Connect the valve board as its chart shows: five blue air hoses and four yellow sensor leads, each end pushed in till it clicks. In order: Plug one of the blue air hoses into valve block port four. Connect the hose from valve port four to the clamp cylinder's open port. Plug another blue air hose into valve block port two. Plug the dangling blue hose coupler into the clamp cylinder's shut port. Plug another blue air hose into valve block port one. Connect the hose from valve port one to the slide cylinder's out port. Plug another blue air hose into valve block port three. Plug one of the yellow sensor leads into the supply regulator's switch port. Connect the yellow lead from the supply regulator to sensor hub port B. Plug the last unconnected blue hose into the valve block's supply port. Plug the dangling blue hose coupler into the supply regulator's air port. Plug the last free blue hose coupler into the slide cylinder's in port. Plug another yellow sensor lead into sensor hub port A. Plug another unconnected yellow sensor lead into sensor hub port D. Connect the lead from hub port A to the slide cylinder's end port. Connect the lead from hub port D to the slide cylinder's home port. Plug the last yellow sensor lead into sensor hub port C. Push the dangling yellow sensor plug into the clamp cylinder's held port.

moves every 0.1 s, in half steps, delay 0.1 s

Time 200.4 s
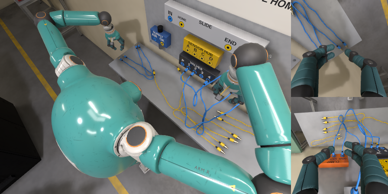C560 R559641320510599509432500574024t500479645i512520646m488520646e551596242 L429686456500600510400501491025t500522645i512480647m488480647e359609432

R480576463 L486540525499464499500
R483562471499500501500 L486540525499462499500
R488542481 L486542525500462500500
R494522489 L486542528501462499500
L487542526501464499500
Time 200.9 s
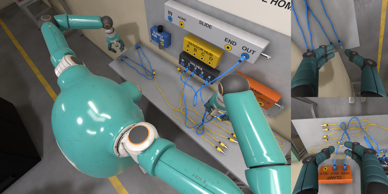C560 R555655313509599508432500573024t500479645i512520646m488520646e547598234 L426697463498600509410502457025t500522645i512480647m488480647e360615433

L487544523499464499500
L488546522499462499500
L490548520501462499500
L489550517501466499500
L491548513501478499500
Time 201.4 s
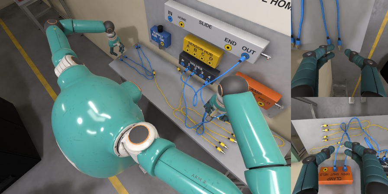C560 R555655313509599508432500573024t500479645i512520646m488520646e547598234 L423708468496600507428502431025t500522645i512480647m488480647e361621435

L495540509500490500500
L499526504500496500500
hold
L500502500
hold
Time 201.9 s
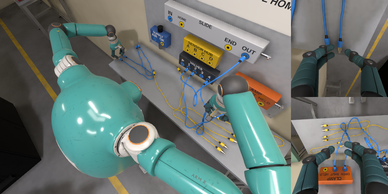C560 R555655313509599508432500573024t500479645i512520646m488520646e547598234 L422716470496600507434503425025t500522645i512480647m488480647e362627436

hold
L501516499t500498499i500503499m500502499
L500532497t500492497i500507498m500506498
L500538497t500497499i500503499m500502499
L500534500t500491497i500507498m500506498e506512503
L500528500t500502502i500498501m500499501
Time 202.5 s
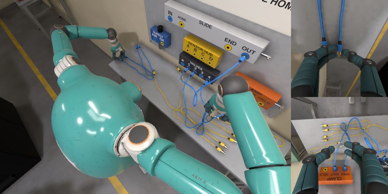C560 R555655313509599508432500573024t500479645i512520646m488520646e547598234 L422722469496600507434503425016t500517644i512484646m488483645e363630436

L501522501t500498500i500503500m500502500
L500516500t500505502i500496501m500497502
L499510499
Lt500504502
Li500497501
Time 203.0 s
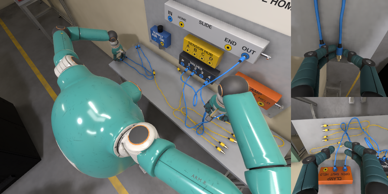C560 R555655313509599508432500573024t500479645i512520646m488520646e547598234 L422726469496600507434503425015t500516644i512484645m488482647e364633436

Lt500499502i500502501m500505500
hold
Lt500498501i500503501m500505500
Lt500502501i500505501m500500499
L500510500t500498499i500502499m500503498
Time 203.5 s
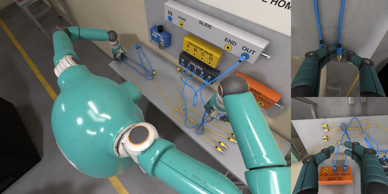C560 R555655313509599508432500573024t500479645i512520646m488520646e547598234 L422725469496600507434503425013t500515645i512485647m488485647e364632436

Lt500490496i500507497m500509497
Lt500482492i500511495m500514495
Lt500481492i500513495m500514495
L499506499
L499502499
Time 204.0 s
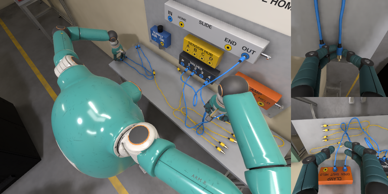C560 R555655313509599508432500573024t500479645i512520646m488520646e547598234 L422725469496600507434503425010t500513644i512486646m488487646e364632436

L499494499m500514494
L499488499t500484492
L501478499
L501470499
L500468500
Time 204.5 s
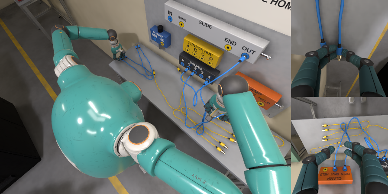C560 R555655313509599508432500573024t500479645i512520646m488520646e547598234 L422722469496600507434503425009t500513644i512486646m488487646e364631436

L500472500
L500482500
L499492501
L500498500
hold
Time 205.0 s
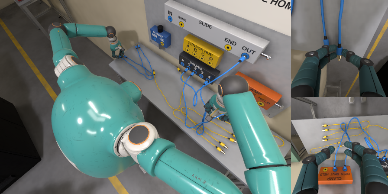C560 R555655313509599508432500573024t500479645i512520646m488520646e547598234 L422717469496600507434503425009t500513644i512486646m488487646e363627436

hold
L517492494500506500500t500480490i500517493m500518493
L536482487500514500500t500479489i500518492m500519492
L553474481500526500500t500478489
L561470477499532501500
L564468474499536501500
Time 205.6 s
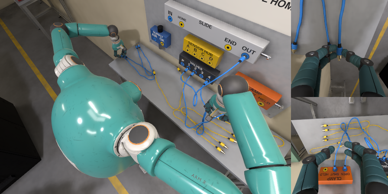C560 R555655313509599508432500573024t500479645i512520646m488520646e547598234 L428713467497600508426503433009t500513644i512486646m488487646e365628437

L563470476500536500500
L562472473500536500500
L561472472500536500500
L561472469501536501500
L561474466500536503500
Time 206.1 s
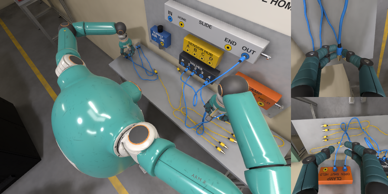C560 R555655313509599508432500573024t500479645i512520646m488520646e547598234 L447704458499600508407502465009t500513644i512486646m488487646e376632441

L559476465499536501500
L558478463500536500500
L558478460500536500500
L556480459500536500500e550504510
L557480458500536500500e553502507
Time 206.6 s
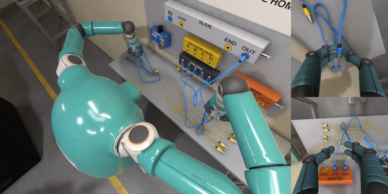C560 R555655313509599508432500573024t500479645i512520646m488520646e547598234 L463698448501600508400501498009t500513644i512486646m488487646e389635444

L557480458499536501500
L557480458500536500500
L555484458501536501500
L556480459501536501500
L557480458500536500500
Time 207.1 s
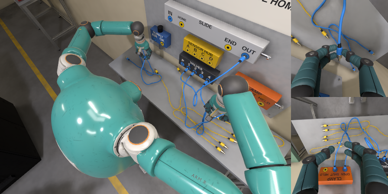C560 R555655313509599508432500573024t500479645i512520646m488520646e547597234 L478693436503600508405500532009t500513644i512486646m488487646e405636445

L556482456500536500500
L556482456500536500500
L556482456500536500500
L557482455500534500500
L563480452500532500500
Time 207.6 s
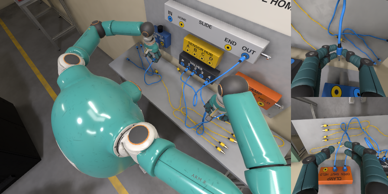C560 R555655313509599508432500573024t500479645i512520646m488520646e547597234 L492688426505600507420500559009t500513644i512486646m488487646e418637443

L568480446500528500500
L569482442500518500500
L568484443
L569484442501502499500
L569486442
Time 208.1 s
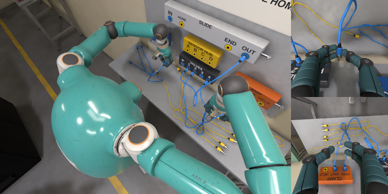C560 R555655313509599508432500573024t500479645i512520646m488520646e547597234 L512683409506600506433500575009t500513644i512486646m488487646e443635434

L569488442m500519491
L568490440
L568494437e570484447
L566502436
L562516438
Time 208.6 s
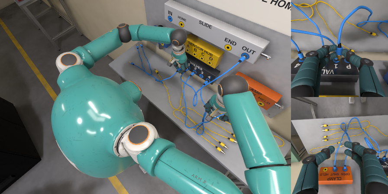C560 R555655313509599508432500573024t500479645i512520646m488520646e547598234 L530680392506600506434499575009t500513644i512486646m488487646e462632420

L558528439
L555540455
L554544473
L544534497
L529520513
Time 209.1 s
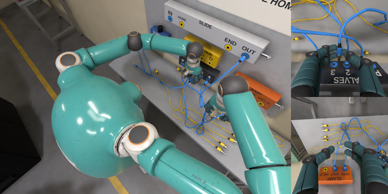C560 R555655313509599508432500573024t500479645i512520646m488520646e547598234 L545689380506600506434499575009t500513644i512486646m488487646e473634404

L515508513
L506504508
hold
hold
hold
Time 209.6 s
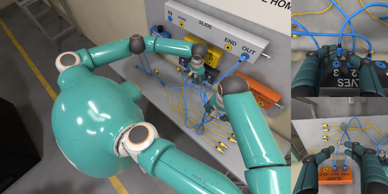C560 R555655313509599508432500573024t500479645i512520646m488520646e547598234 L548691383506600506434500575009t500513644i512486646m488487646e473635403

L507500498
L514498499500498500500
L516498501
L511500502
L509500505501500499500
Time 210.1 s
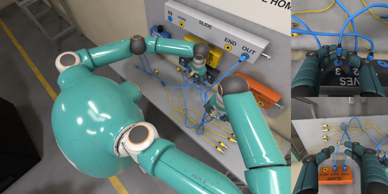C560 R555655313509599508432500573024t500479645i512520646m488520646e547598234 L551691383506600506433500574009t500513644i512486646m488487646e475634400

L507502507
L507504507
L507504507
L509502508
L507502507
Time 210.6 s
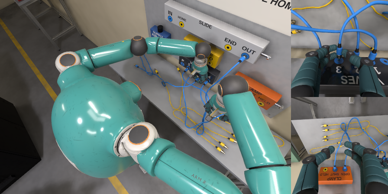C560 R555655313509599508432500573024t500479645i512520646m488520646e547598234 L552692384507600507433500574009t500513644i512486646m488487646e476633398

L506502505
hold
hold
hold
hold
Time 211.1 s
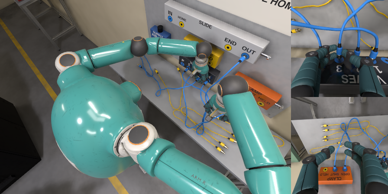C560 R555655313509599508432500573024t500479645i512520646m488520646e547598234 L553692385507600507433500574009t500513644i512486646m488487646e476633397

hold
hold
hold
L506502508t500475486i500520490m500523488
L510504512t500470482i500524488m500527486
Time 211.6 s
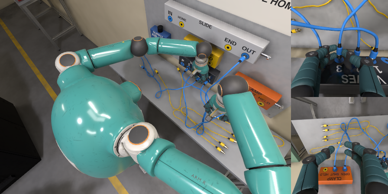C560 R555655313509599508432500573024t500479645i512520646m488520646e547598234 L553692385507600507433500574009t500513644i512486646m488487646e476633397

L515502519t500470481i500525487m500527485
L518502522t500469481
L518502525
L517502526t500469480m500526487
L515502522
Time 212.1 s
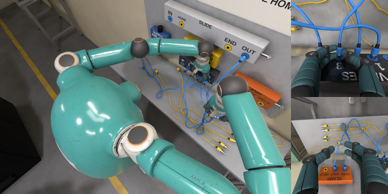C560 R554655313509599508432500573024t500479645i512520646m488520646e547598234 L555692387506600506434500575008t500513644i512487646m488488646e478632393

hold
L514504523
L514504521
L508504515
L503504508
